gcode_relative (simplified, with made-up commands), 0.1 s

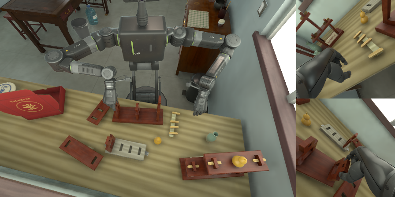R 400 -180 147, 0 0 -100, 100 -7 0, 25, tips 15 19 124, 15 72 125, 6 45 63, -10 42 56, -22 42 51. L 415 337 73, 0 0 -100, -97 25 0, 11, tips 15 -28 124, 15 -65 125, 6 -43 74, -10 -40 66, -21 -39 60. Base. Camera 827 25 947, -51 0 -86, 2 100 -1

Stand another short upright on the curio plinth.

T1 G91 G1 X-0.6 Y-0.9 Z-2.1 A0.0 B0.0 C0.0 S9.3
T2 G91 G1 X0.0 Y0.0 Z0.0 A0.0 B0.0 C0.0 S11.6
